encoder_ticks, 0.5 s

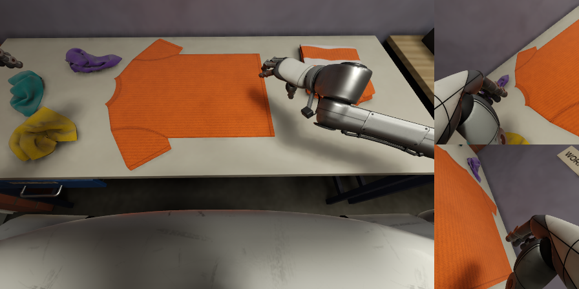R joints 30 66 -50 135 17 -49 33, 577 -200 985, 46 -3 -89, 62 72 31, 104, tips 9 -10 133, 25 112 135, 6 113 135, -11 113 131. L joints -52 89 67 142 82 -67 44, 407 457 1159, 0 0 -100, -100 0 0, 104, tips 9 10 133, 25 -112 135, 6 -113 135, -11 -113 131. Torso joints 751. Base. Head 0 62. Camera 117 1 1430, 47 0 -88, 0 -100 0
2386,2797,1479,3580,2237,1493,2426,104,9,-10,133,25,112,135,6,113,135,-11,113,131,1451,3065,2806,3667,2986,1280,2545,104,9,10,133,25,-112,135,6,-113,135,-11,-113,131,751,0,0,2048,2047,2754

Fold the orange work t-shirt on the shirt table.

2466,2764,1411,3627,2318,1200,2791,104,9,-10,133,25,112,135,7,113,135,-11,113,131,1452,3065,2807,3667,2987,1280,2545,104,9,10,133,25,-112,135,6,-113,135,-11,-113,131,750,0,0,2048,2047,2754
